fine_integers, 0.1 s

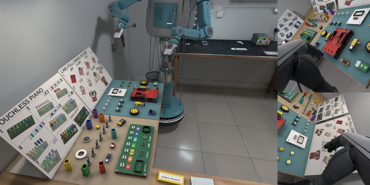R 543 -166 255, 0 0 -100, 100 0 0, 96, tips 15 -12 123, 21 106 124, 4 106 125. L 479 185 174, 0 0 -100, -100 0 0, 96, tips 15 12 123, 21 -106 124, 4 -106 125. Base. Camera 1579 610 668, -73 -44 -53, -50 86 -2
54286,-16618,25462,-22206,-22208,-16,9600,1500,-1199,12308,2122,10561,12426,403,10631,12533,47933,18521,17350,-22214,22203,39,9600,1513,1192,12311,2122,-10561,12426,411,-10614,12531,0,0,0

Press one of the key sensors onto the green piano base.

54253,-16517,25502,-22213,-22211,4,9600,1500,-1198,12309,2123,10560,12426,403,10630,12534,47896,18604,17353,-22215,22215,6,9600,1513,1192,12312,2123,-10560,12426,411,-10614,12531,-14,4661,-846
